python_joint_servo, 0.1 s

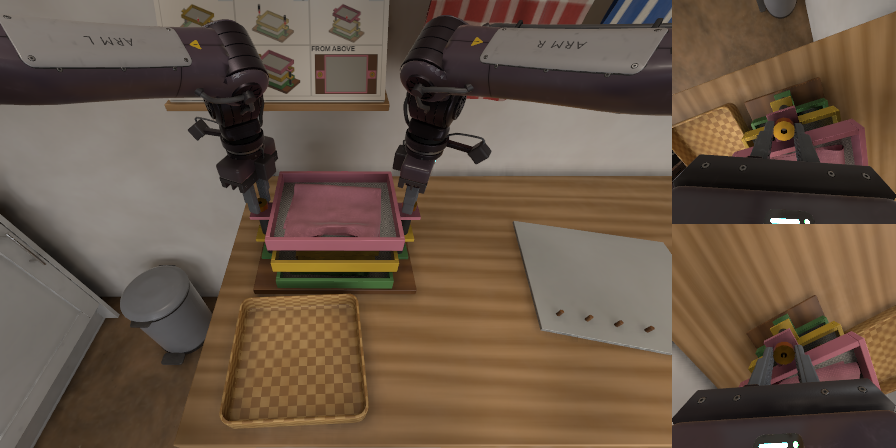R joints 120 20 -123 78 -74 31 77, 573 -150 187, 0 0 -100, -92 40 0, 29. L joints 124 19 -130 79 -68 36 33, 574 153 187, 0 0 -100, 92 -40 0, 27. Torso joints 683. Base. Head 0 47. Camera 137 -1 593, 68 0 -73, 0 -100 0
right.servo_j([2.088, 0.356, -2.149, 1.353, -1.299, 0.547, 1.343])
right.gripper.move(0.029)
left.servo_j([2.159, 0.324, -2.277, 1.383, -1.183, 0.631, 0.574])
left.gripper.move(0.027)
torso.move(0.683)
base.move(0.000, 0.000, 0.000)
head.move(-0.001, 0.820)

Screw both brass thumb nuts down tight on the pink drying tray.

right.servo_j([2.073, 0.361, -2.127, 1.343, -1.320, 0.531, 1.540])
right.gripper.move(0.017)
left.servo_j([2.170, 0.317, -2.295, 1.389, -1.166, 0.645, 0.376])
left.gripper.move(0.017)
